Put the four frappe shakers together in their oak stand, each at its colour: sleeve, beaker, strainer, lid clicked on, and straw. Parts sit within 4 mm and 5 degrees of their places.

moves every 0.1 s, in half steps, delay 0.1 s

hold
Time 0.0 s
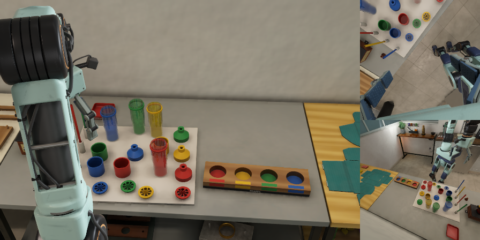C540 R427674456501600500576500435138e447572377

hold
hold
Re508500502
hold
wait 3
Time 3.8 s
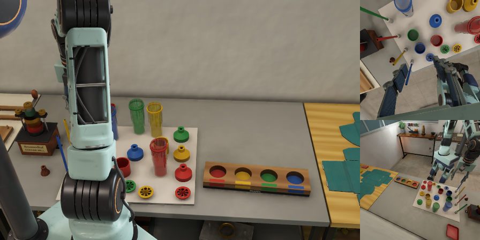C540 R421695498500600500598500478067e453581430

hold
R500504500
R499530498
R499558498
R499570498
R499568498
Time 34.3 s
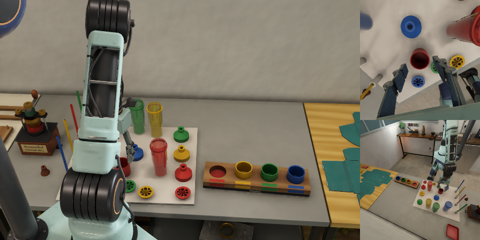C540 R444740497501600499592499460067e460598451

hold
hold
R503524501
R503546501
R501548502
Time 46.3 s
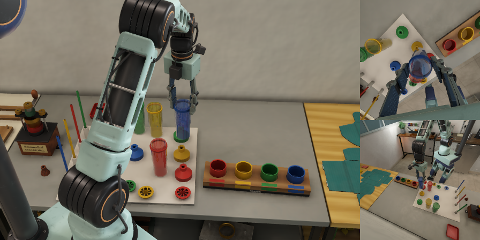C540 R504699509500600501587500451057e485590433

R606492471499508498500
R607490470499508498500
R604488472500508500500e544514484
R605488469500506500500
R604490467500506500500
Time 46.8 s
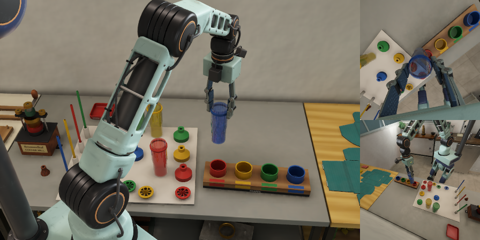C540 R532696501500600500583500444057e496593429

R604490467501506497500
R604492467501506497500
R603494466499508498500
R605498466500508500500
R604506467
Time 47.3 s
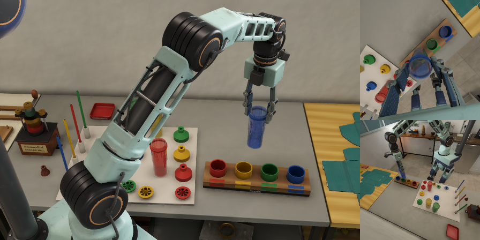C540 R561694491500600500579500439057e508601427

R605516466501504497500
R597534469501506497500
R584554474
R563562482499504498500
R538558490
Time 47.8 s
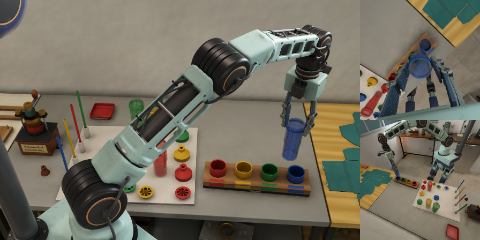C540 R584701483500600500577500436057e519615428

R516540495
R504516500
hold
hold
hold
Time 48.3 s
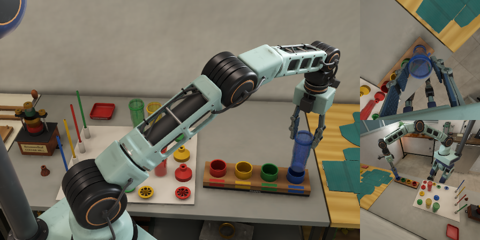C540 R590710482500600500576499435057e523621429

hold
R497514499
R497532499
R500554500
R500564500
R500566500
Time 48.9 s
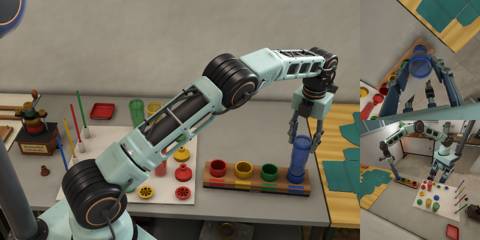C540 R590718482500600499576499435057e524625430

R500558500
R500538500
R499520498501500502504
R499512498501500502500
R497502499
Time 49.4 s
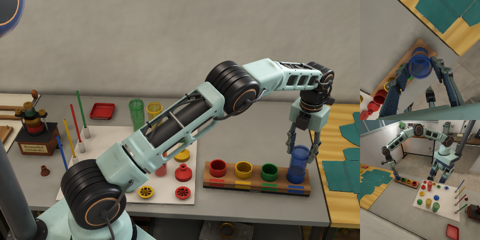C540 R590726482501600500576499435057e525627430

R497500499
hold
hold
hold
hold
R500500500498500501513
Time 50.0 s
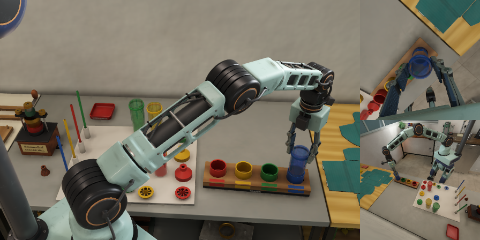C540 R589726482501600500576500435057e525627430

hold
hold
hold
hold
hold
R500490500
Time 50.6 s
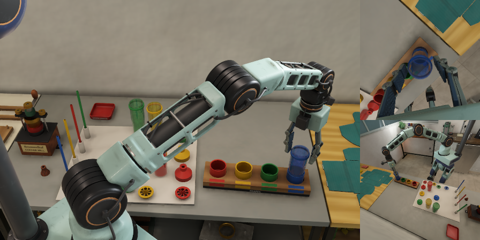C540 R589726482500600500576500435070e525627430

R500468500
R495444503502502499500
R486426508
R467422519500504500500
R443428533498508501500
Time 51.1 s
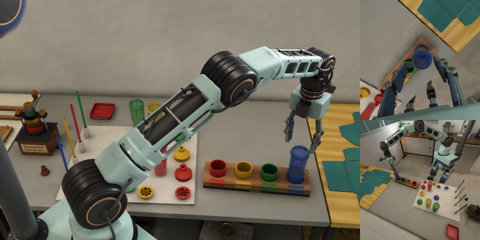C540 R586711484501600500575500434070e521618429

R423440543498510501500e460448507
R413460549501508502500
R408476549501510502500
R405484551498512501500
R404488549498512501500
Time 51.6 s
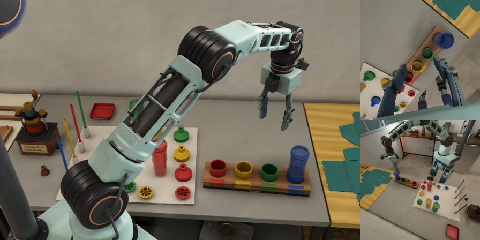C540 R563701497501600500568499427070e508606432

R404492549501512502500
R402496550501512502500
R404496549500512500500
R404496549500512500500
R400496547499514503500
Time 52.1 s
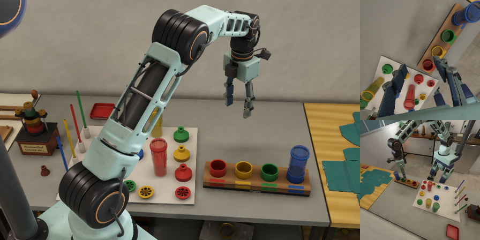C540 R536699511501600500559500419070e496600438

R402494546499514503500
R402494546500514500500
R402496546500514500500
R400496547501514502500
R401498548501512502500
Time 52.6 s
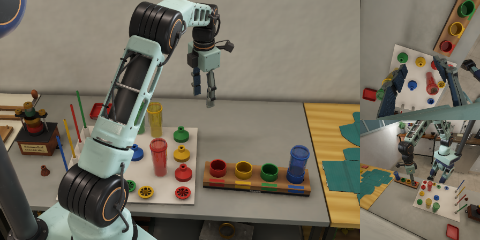C540 R509698523500600500548500412070e483599445

R403500547500512500500
R403504547500512500500
R402506550500512500500e465522532
R404510549500512500500e465526535
R404514549501512502500
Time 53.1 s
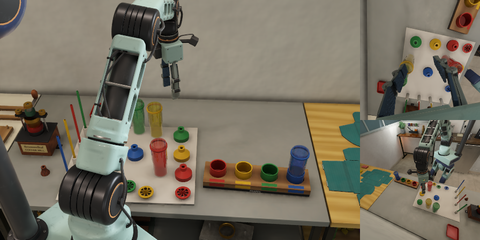C540 R482699537501600499537499407070e472604454

R405520548501510502500
R407530547500510500500
R414544543500508500500
R425560539503508501500
R449564527503506501500
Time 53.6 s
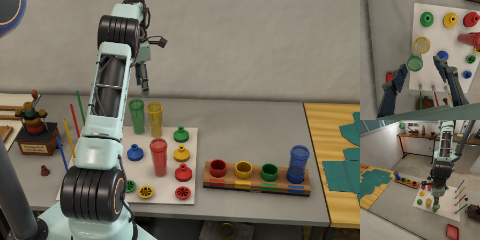C540 R460707548500600499529499404070e462613463

R473556513501504502500
R490540506
R497518502
R498502501502500499500
hold
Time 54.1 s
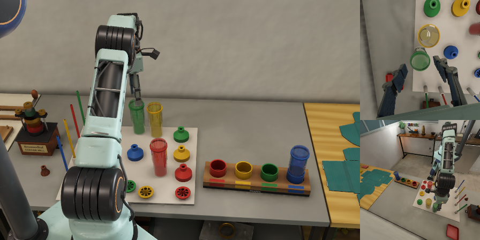C540 R455718551500600500526500404070e458622468

hold
R500526500
R499548498
R499552498
R500536500
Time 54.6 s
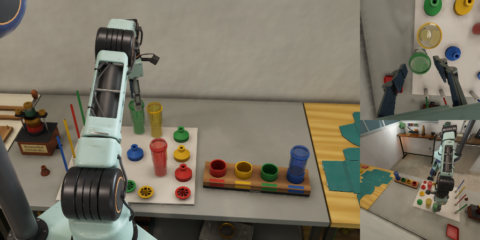C540 R454724551500600500526500404070e458624469

R500520500
hold
hold
hold
R500500500500500500481
hold
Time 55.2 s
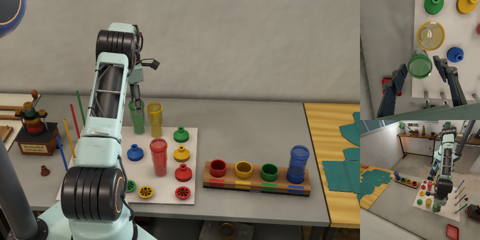C540 R454728551500600500527500404069e458626470

hold
hold
hold
hold
R499490498
R496474493
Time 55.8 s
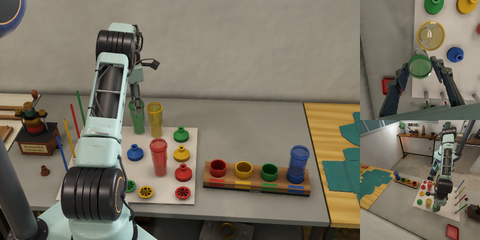C540 R454728551500600500527500404056e458625470

R491452477
R486432455500498500500
R493424437500496500500
R512430426498494501500
R537444425
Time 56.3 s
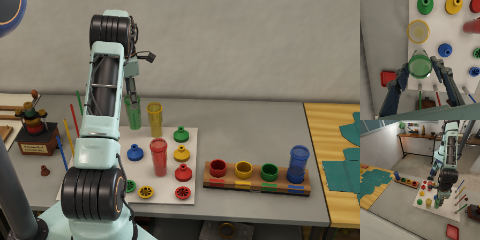C540 R452713540501600501529501404056e458605458

R561458430498496501500
R578470436498494501500
R588480440497492499500
R590486448497494499500e544474460
R595488452497494499500
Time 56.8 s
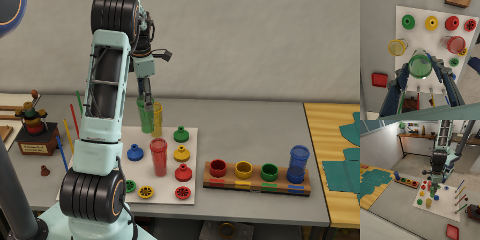C540 R471704522500600500534500406056e468592444

R597488455500494500500
R597490455500492500500
R596492458499492498500
R597492460499494498500
R598490462500494500500
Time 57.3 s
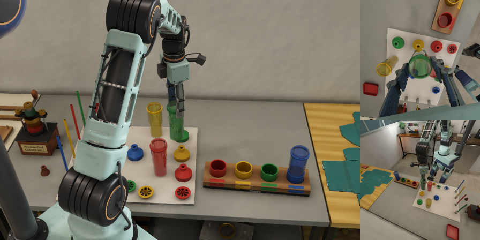C540 R494702511500600500540500408056e477589437

R598488462500494500500
R599486463499492498500
R596484467499492498500
R599484468499494498500
R599484468500494500500
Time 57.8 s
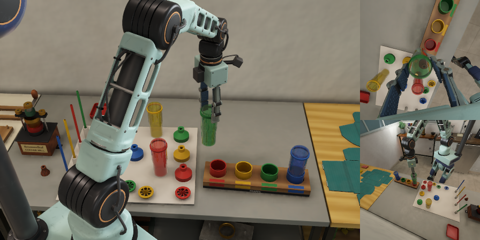C540 R524698500500600500546500411056e488589430

R601488467500494500500
R599494468500494500500
R600504469501494497500
R597516469501496497500
R591532470499496498500
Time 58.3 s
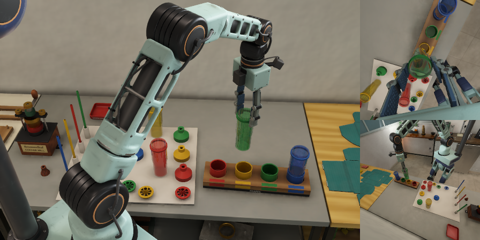C540 R549696492500600500551500414056e498594428

R585550471500496500500
R564556479502496499500
R536550486
R513534495
R503516498499500498500
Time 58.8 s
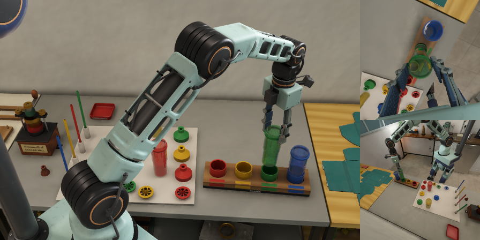C540 R568709485500600500554500416056e510605429

hold
hold
hold
hold
R500514500
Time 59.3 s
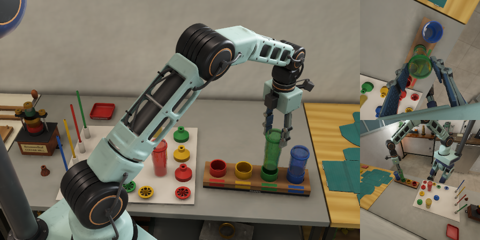C540 R568710485500600500554500416056e510605429

R500532500
R500554500
R500566500
R500564500
R500556500
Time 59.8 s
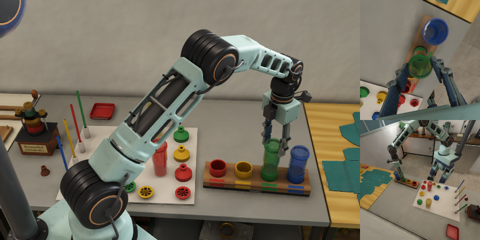C540 R568724485500600500554500416056e514611432

R498534501
hold
R497512499
R497504499
R497502499
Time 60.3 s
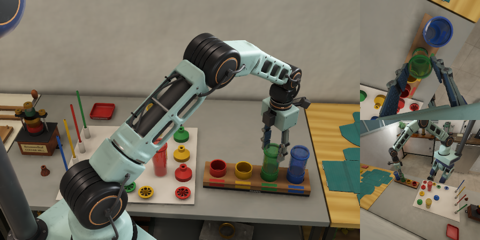C540 R569726485501600500553500415056e514612433

hold
hold
hold
R500500500500500500500
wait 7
R500500500500500500513
hold
hold
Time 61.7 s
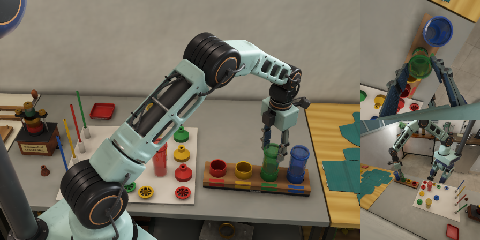C540 R568726485501600500553500416063e514612432

hold
R500496500
R500478500
R498456501
R490434506498498501500
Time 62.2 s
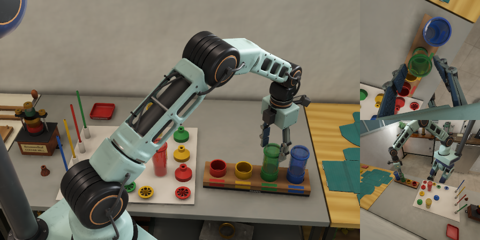C540 R568721485501600500553500415069e513609431

R477422516499494503500
R454424532501492502500
R435438543500492500500
R420456553499490498500
R413470557498490501500
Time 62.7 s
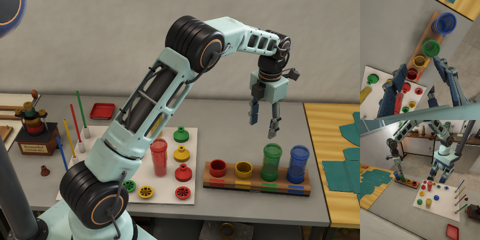C540 R555704494501600500559500420069e503600432

R410480557498488501500
R409484558500488500500
R408486556501486502500
R407488554501486502500
R407492554500486500500
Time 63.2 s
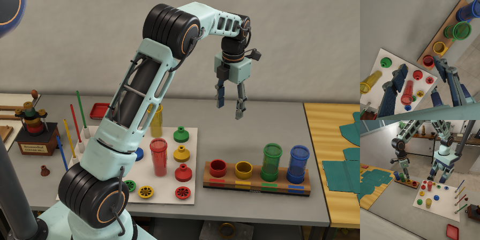C540 R532699508500600500568500426069e494597436

R407494554500486500500
R405498555500486500500
R407502554500486500500
R408504556499486503500
R409506558501486502500
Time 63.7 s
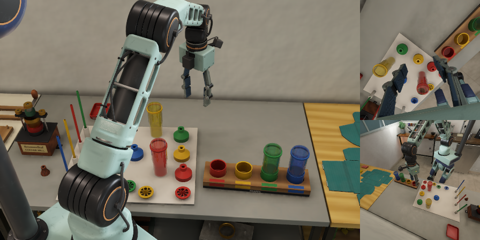C540 R504699525500600500578500437069e482599446

R410512557500488500500
R408516556500488500500
R410526557501488502500
R416536554501490502500
R426552548502490499500
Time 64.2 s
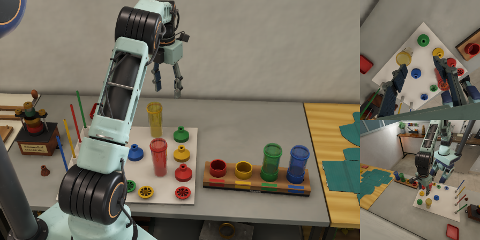C540 R480704540500600499584500446069e473608457

R439564538502492499500
R463562524501494502500e493542527
R485548511e504528514
R497524502e505510504
R497506499502500499500
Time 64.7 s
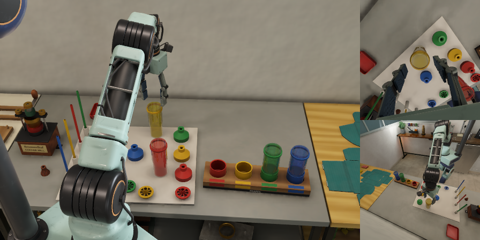C540 R471718546500600500586500450069e470618464

R500500500
hold
R502506499
R502528499
R502548499
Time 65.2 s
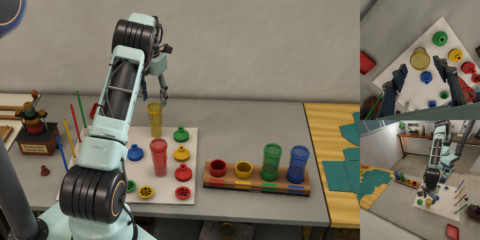C540 R471720546500600500586500450069e470618464

R500548500
R498534501
R500518500
hold
hold
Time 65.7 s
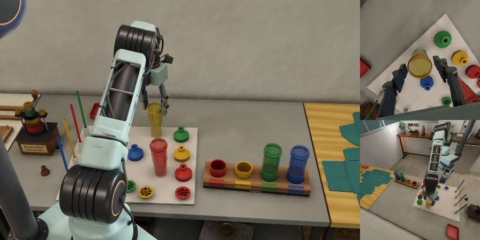C540 R471728546500600500586500450069e470622466

hold
R500500500500500500482
hold
hold
hold
hold
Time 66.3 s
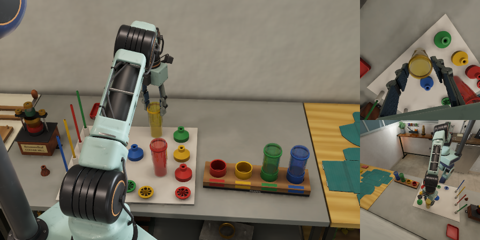C540 R471728546500600500586500450057e470622466

hold
R500494500
R502478499
R507456496500502500500
R522432482500504500500
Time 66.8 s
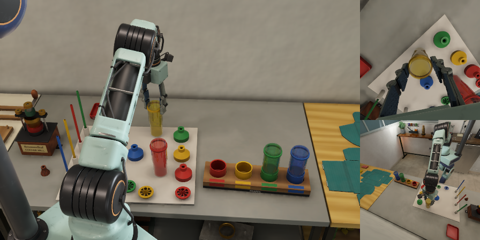C540 R472723546500600500586500449057e470619465

R542422469500506500500
R560428456500508500500
R571442447498510501500
R577456441498510501500
R580464439498510501500
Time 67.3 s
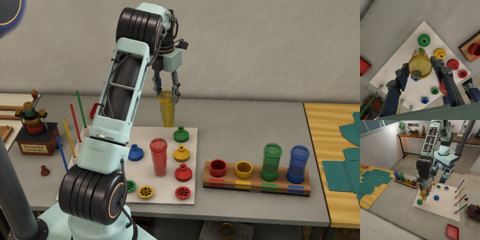C540 R488706533500600501582500443057e477604452

R582472438498512501500
R582476438500512500500
R584478437499512498500
R586478436499512498500
R584482437498512501500
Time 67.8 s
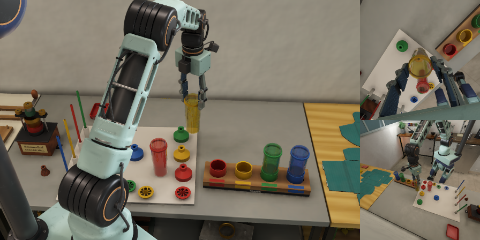C540 R510700516500600501575500434057e484595440

R584484437498512501500
R586486436499512498500
R586492436499510498500e530490464
R584502437500510500500
R580518439500510500500
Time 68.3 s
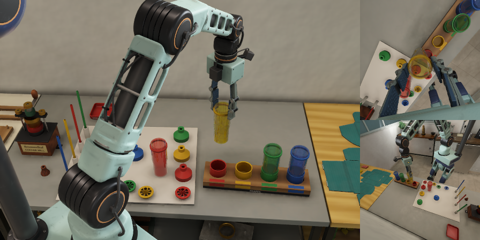C540 R533697499500600500568500427057e492592430

R573538443499508498500
R562554452499508498500
R540556470
R519544484500504500500
R506522494
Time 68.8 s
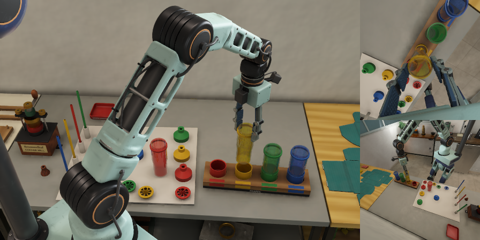C540 R547710488500600500563500423057e500596429

R502506499
hold
hold
R498514501
R498532501
R500554500
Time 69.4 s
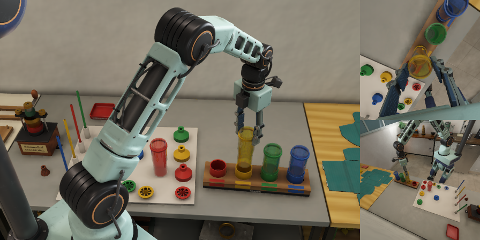C540 R547713488500600500563500422057e501597430

R499566498
R499562498
R500552500
R500534500
hold
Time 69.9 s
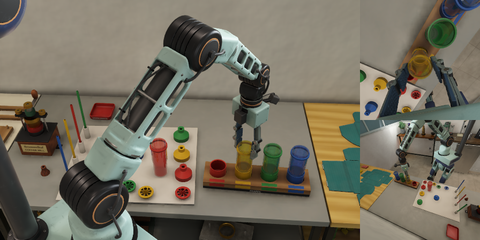C540 R547726488500600500563500422057e504603434

R499510498
R501502497
hold
hold
R500500500
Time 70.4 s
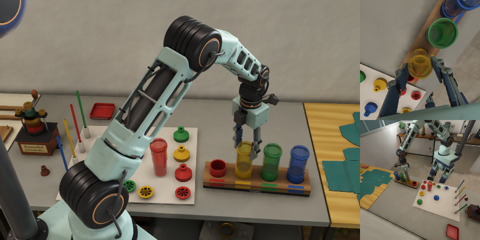C540 R547726488500600501563500423057e504603433

hold
R500502500498500501513
hold
hold
hold
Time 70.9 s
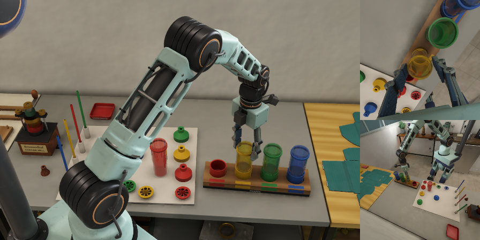C540 R547727488500600500563500423070e504603434

R500496500
R500478500
R497456499
R488434500502498499500
R473424502500494500500
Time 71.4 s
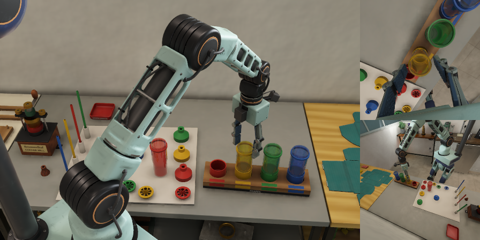C540 R547720488500600500563500423070e501598431

R446426506500492500500
R420440510498492501500
R403456512498490501500
R398472511498488501500
R393484511500486500500
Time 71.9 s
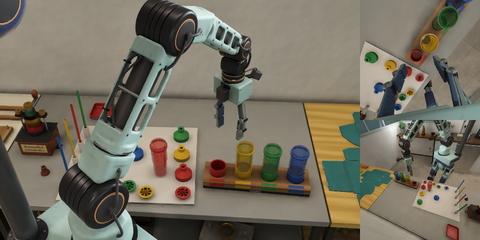C540 R531705490501600500569500427070e491589427

R391492512501486502500
R390496513499486503500
R391502512498486501500
R392512514498488501500
R394524513501488502500
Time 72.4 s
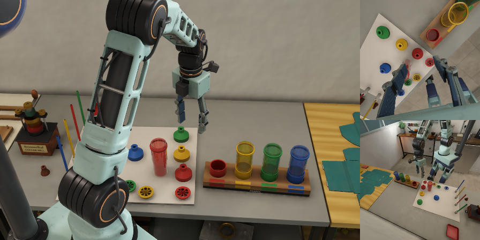C540 R498703494501600500578499438070e476582426

R407542510501488502500e485508522
R419558508500490500500e494516534
R446562506e498520536
R474550503501496502500e501518530
R493528500
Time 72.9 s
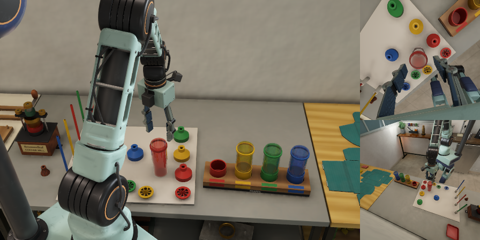C540 R477716496501600500583499444070e473586434

R497508499
hold
hold
R503524501
R503548501
